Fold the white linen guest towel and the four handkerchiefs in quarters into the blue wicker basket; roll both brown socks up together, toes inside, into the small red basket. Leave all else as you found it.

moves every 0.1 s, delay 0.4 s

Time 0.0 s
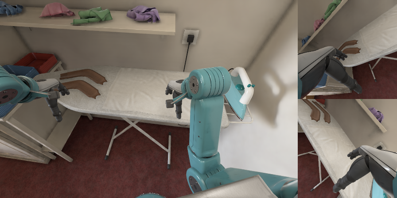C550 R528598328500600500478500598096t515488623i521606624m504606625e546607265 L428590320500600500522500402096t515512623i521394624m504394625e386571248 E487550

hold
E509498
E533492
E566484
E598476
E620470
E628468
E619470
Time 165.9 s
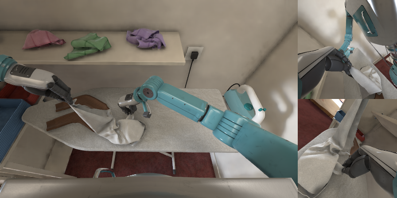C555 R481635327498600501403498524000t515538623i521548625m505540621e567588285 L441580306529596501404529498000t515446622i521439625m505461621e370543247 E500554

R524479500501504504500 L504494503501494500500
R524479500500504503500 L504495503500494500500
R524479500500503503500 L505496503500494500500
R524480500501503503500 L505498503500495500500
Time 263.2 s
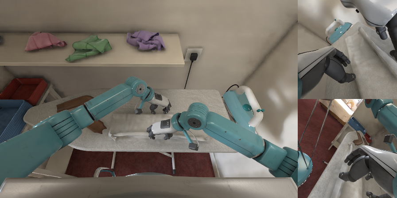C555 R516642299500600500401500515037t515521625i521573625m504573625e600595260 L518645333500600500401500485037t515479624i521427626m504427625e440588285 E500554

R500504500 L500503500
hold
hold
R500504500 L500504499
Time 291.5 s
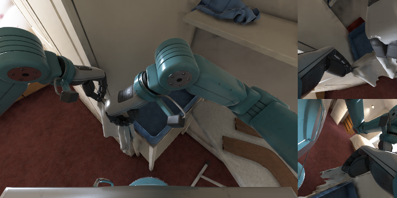C555 R487584289495600500400495498000t519542622i519555625m505544624e575572294 L464584311496600491454490412000t517458624i517445624m506452625e396570275 E500554

hold
hold
hold
hold
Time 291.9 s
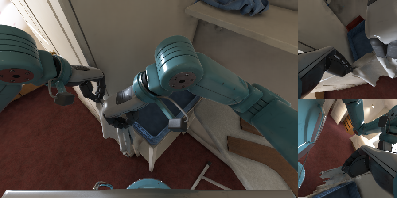C555 R487581287495600500400495498000t519542622i519555625m505544624e575571295 L464581309496600492454491412000t517458624i517445624m506452625e396570276 E500554

hold
hold
L500500500
hold
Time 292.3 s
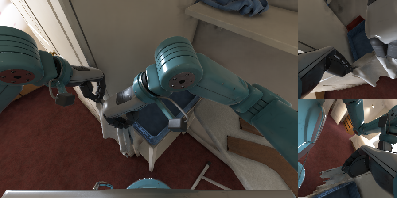C555 R487582287495600500400495498000t519542622i519555625m505544624e575571295 L464582309495600492454491412000t517458624i517445624m506452625e395570275 E500554

hold
hold
hold
hold
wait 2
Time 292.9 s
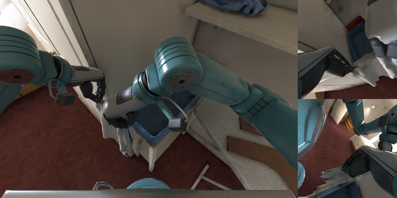C555 R487582287495600500400495498000t519542622i519555625m505544624e575571295 L464582309495600492454491412000t517458624i517445624m506452625e395570276 E500554

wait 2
R505501499500500499500 L505501499501499499500
R510501498500499498500 L511501499503498498500e502498504
R515502500500498496500 L515502500505498497500e502496505
R517504503500498496500 L518503503506497497500e506502506
R518505509501499496500 L519505510505498497500
R519506516502499497500 L520507517503500497500
R520508520502499498500 L520508520502500498500
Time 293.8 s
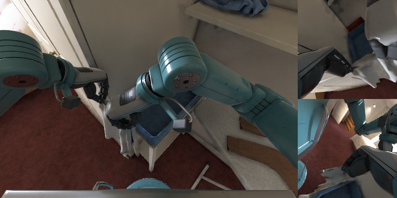C555 R490582286497600500400497497000t519542622i519555625m505544624e577571295 L468582309497600495455494411000t517458624i517445624m506452625e396570276 E500554

R521509521501499498500 L521508521503500498500
R522509521502499497500 L522509521503500498500
R522509522 L522510521502500498500
R522510522502499498500 L521510521502500497500
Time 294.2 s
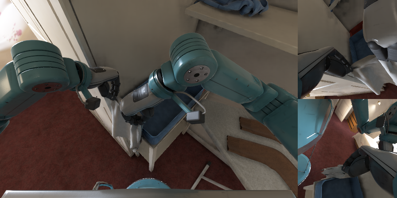C555 R498585292502600502400502494000t519542622i519555625m505544624e583570294 L476585314502600501457502410000t517458624i517445624m506452625e401572280 E500554

R522511522502499497500 L521510521503500497500
R521512520502499497500 L520512520503500498500
R520512520502498498500 L520512520503500498500
R519513520502498498500 L519513519502500497500
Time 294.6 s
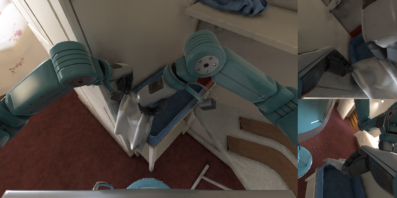C555 R508589301505600504400505493000t519542622i519555625m505543624e591569291 L486589323504600504457505410000t517458624i517445624m506452625e409575283 E500554

R518515519502498497500 L518515519502500497500
R518516519503498497500 L518516519503500498500
R518516519502498498500 L518517519503500498500
R519517519502498498500 L518517519502500498500
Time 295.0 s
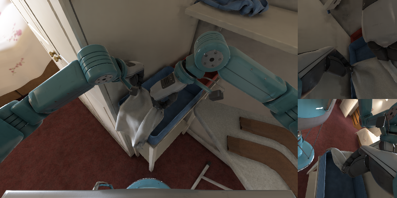C555 R517594310508599507401509491000t519542622i519555625m505543624e598569288 L495594332508599507457510410000t517458624i517445624m506452625e416577285 E500554

R519517519502497497500i501481491 L518517518502500498500
R518517518502497497500 L518516518503500497500
R518517518502498498500 L518516519503500497500
R518516518502498498500 L518516519
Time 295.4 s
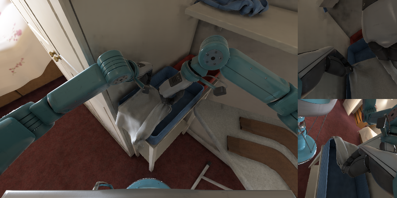C555 R525601319511599511402513488000t519542622i519555625m505541622e601569286 L503601341511599510458514411000t517458624i517445624m506452625e423580286 E500554

R519516518501498498500 L519516518501500499500
R517514517 L517514516501500499500
R514512514501499499500 L514512514502500499500
R510509511501498499500 L511509511
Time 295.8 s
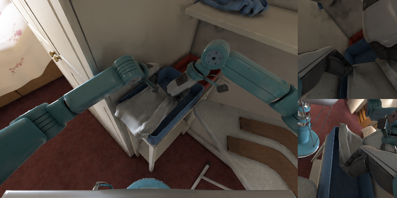C555 R533608327514598514403516484000t518543622i517556625m505538620e604570284 L511608349514598513458518411000t517458624i517445624m506452625e430582287 E500554

R507506508 L508506507
R504503504 L504503503
L501501501
hold
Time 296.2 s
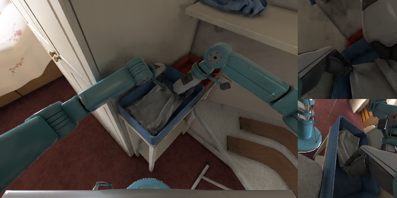C555 R540614333515598515403518483000t518543622i517556625m505538620e604570283 L517614355515598514458519411000t517458624i517445624m506452625e439582288 E500554

L500500500500500499500
Le497498502
hold
hold
hold
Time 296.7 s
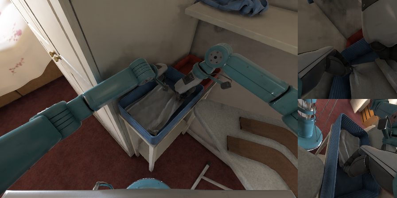C555 R542615335516598515404518481000t518543622i517556625m505538620e604570283 L519615358515598515458520411000t517458624i517445624m506452625e441582289 E500554

hold
R501501502 L502501502
R503502504 L503502503
R504502504500499500500 L504503504
R503502503 L503503504
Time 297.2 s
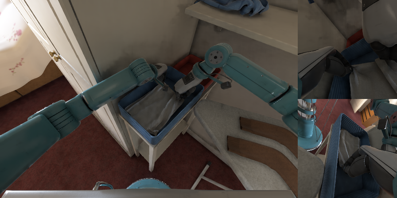C555 R542615335516598515404519481000t518543622i517556625m505538620e604570283 L520615357516598515458520411000t517458624i517445624m506452625e441581289 E500554

R503503503 L504502504
R503503504 L504502503501499499500
R503503504500499499500 L504503503
R503503503 L503504503
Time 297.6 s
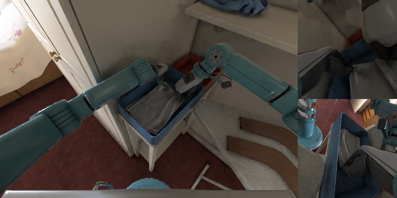C555 R543616336516598515404519481000t518543622i517556625m505538620e604570284 L521616358516598515458520411000t517458624i517445624m506452625e442581289 E500554

R503503503 L503503504
R504503503 L503503504
R504503503501499500500 L503503503
R503503503 L504503503
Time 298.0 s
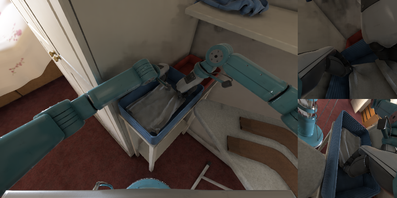C555 R544617338516597515404519480000t518543622i517556625m505538620e603570284 L522617360516597516459521411000t517458624i517445624m506452625e444581289 E500554

R503504503 L503503503501500500500
R503504503 L503504503
R503504503 L503504503
R503503503500499499500 L504503503500500499500
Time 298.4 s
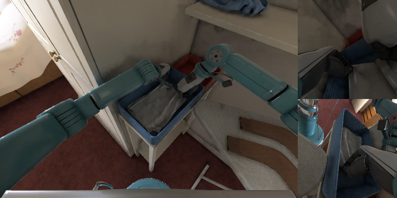C555 R546618339516597516404519480000t518543622i517556625m505538620e603570284 L523618361516597516459521411000t517458624i517445624m506452625e446581290 E500554

R503503503 L503504503
R503504503 L502504503
R503505503 L502504502
R503504503 L503504502
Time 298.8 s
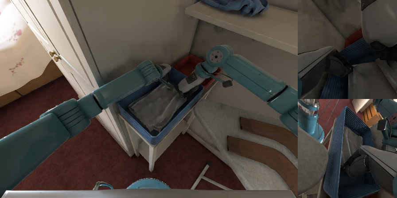C555 R547620341516597516404520479000t518543622i517556625m505538620e603570284 L525620363516597517459522411000t517458624i517445624m506452625e448580290 E500554

R503504502500499500500 L503505502501500500500
R502504502 L503504503
R502505503 L503505503
R502505503 L503505502
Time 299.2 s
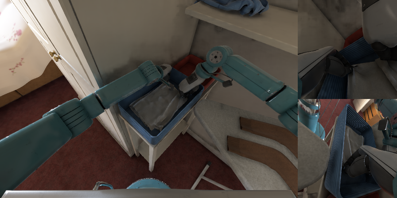C555 R548621342517597516405520478000t518543622i517556625m505538620e602570284 L526621364517597516459522411000t517458624i517445624m506452625e450580290 E500554

R502505502 L502505502e502497502
R502504502501500499500 L502505502e502496502
R502504502 L502505502500500499500e502497502
R502505502500499500500 L502505502e502497502
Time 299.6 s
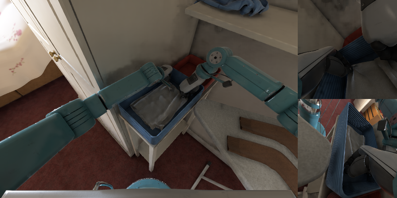C555 R550624343517597517405520477000t518543622i517556625m505538620e602571285 L527624365517597517459523412000t517458624i517445624m506452625e453580290 E500554

R502504502 L501505502e502497501
Le502499500
R500500501 L500501501
R500500500 L500501500
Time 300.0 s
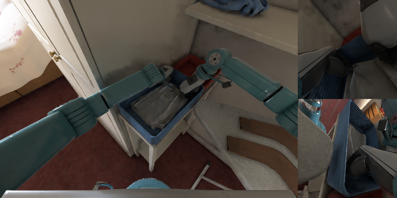C555 R550625344518597517405521477000t518543622i517556625m505538620e601571285 L529625366518597517459523412000t517458624i517445624m506452625e454579291 E500554

hold
hold
hold
hold
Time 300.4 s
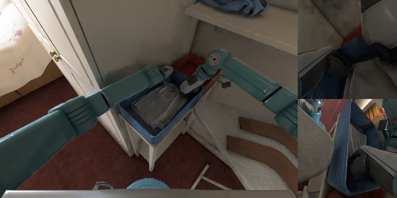C555 R551626344517597517405521476000t518543622i517556625m505538620e601571285 L529626367518597517459523412000t517458624i517445624m506452624e454578291 E500554

R500499500 L499500500
R500498500t500516493i503483493m500502501 L498499499t501479489i502514493m499505496e496498503
R500498500t499501499i503495497m499514504 L499498499t499495497i502503498m499494500e495495504
R499497500t497487502i503508500m500525505 L499498500t498512500i503491500m499486501e497495504
Rt496483503i502511500m499526504 Lt498516501i502488501m500481502
Rt497482503i502513501m499519502 Lt497519502i503487502m500484501
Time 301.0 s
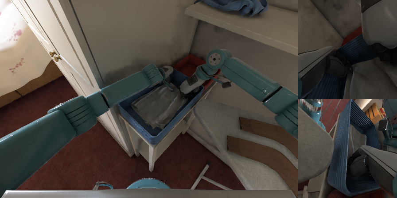C555 R551626344517597517405521477000t518543622i517556625m505538620e601571285 L529626366518597517459523412000t517458624i517445624m506452624e454578291 E500554

Rt499491501i501507500m499514500 Lt499511501i502493501
Rt500498500i500502500m500510500 Lt499506501i501499501m500497500
Lt500504500i500501500
Rm500504501
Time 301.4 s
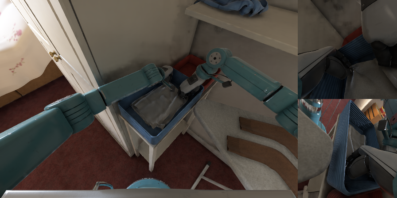C555 R550625344517597517405521477011t516534623i520561625m505558625e601571285 L528625366518597517459523412010t516465623i520438624m504441625e452576292 E500554

Rm500502501 Lm500501500
Rm500500501 Lt500503501
Lt500502501
Rm500499501
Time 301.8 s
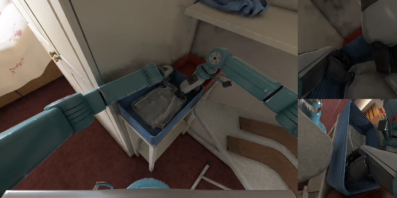C555 R550625344517597517405521477029t515526624i521568625m504571624e601571285 L528625366518597517459523412027t515474624i521432626m504432625e452576292 E500554

Rm500499501
Rm500499501
Rm500499501 Lt500502501
Rm500499501
R500499499 L500498499
R499494499 L499494499
R498488498 L498488498
R497482497 L497482497t500499500
R494479494500503500500m500499499 L495478494t500498499
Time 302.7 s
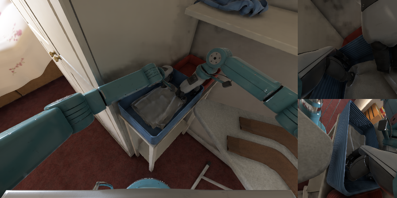C555 R550625344517597517405521477027t515526624i521568625m504568626e601571285 L528625366518597517459523412026t515474625i521433625m504433625e452576292 E500554

R491477490501509501500 L492476490
R489478485502513502500 L490475487
R488480481503514502500 L487477484
R488482481502514502500 L485479482
